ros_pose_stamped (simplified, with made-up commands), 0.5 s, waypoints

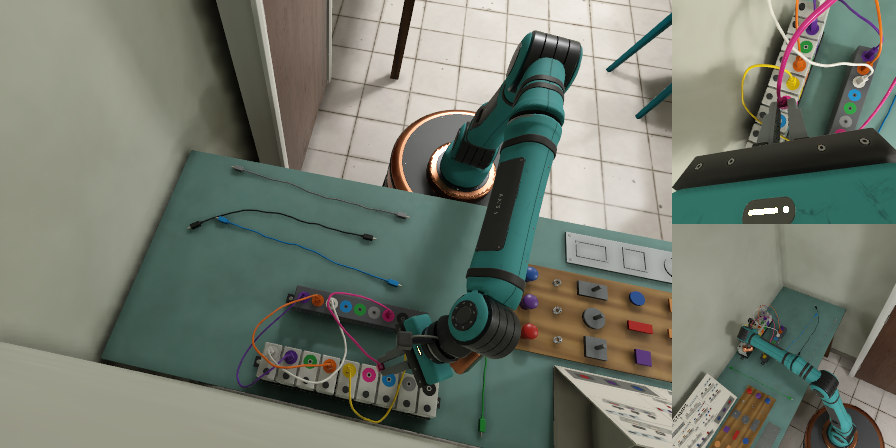R 911 128 192, 48 -36 -80, -58 -81 1, 12. Camera 1042 87 1002, -35 -23 -91, -59 81 2
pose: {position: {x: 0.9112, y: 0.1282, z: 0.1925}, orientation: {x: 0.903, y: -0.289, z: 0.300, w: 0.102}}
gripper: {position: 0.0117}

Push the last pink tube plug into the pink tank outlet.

pose: {position: {x: 0.9249, y: 0.1211, z: 0.1383}, orientation: {x: 0.903, y: -0.282, z: 0.309, w: 0.096}}
gripper: {position: 0.0000}
